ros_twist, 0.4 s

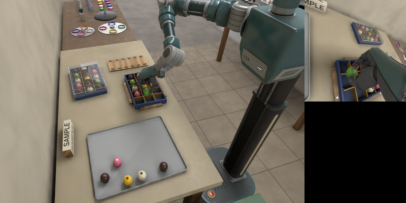R 460 -187 949, 3 -1 -100, 81 -59 3, 14, tips 15 27 124, 16 68 125, 7 44 65, -10 42 58, -22 41 52. Base. Camera 653 523 1559, -22 -70 -68, -96 29 0

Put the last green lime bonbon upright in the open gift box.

twist: {linear: {x: -0.141, y: -0.132, z: -0.047}, angular: {x: 0.00, y: -0.01, z: -0.21}}
gripper: {position: 0.000}
thumb: {thumb_x: 0.000, thumb_y: 0.000, thumb_z: 0.000}
index: {index_x: 0.000, index_y: 0.000, index_z: 0.000}
middle: {middle_x: 0.000, middle_y: 0.000, middle_z: 0.000}
ring: {ring_x: 0.000, ring_y: 0.000, ring_z: 0.000}
little: {little_x: 0.000, little_y: 0.000, little_z: 0.000}
cmd_vel: {linear: {x: 0.000, y: 0.000}, angular: {z: 0.000}}
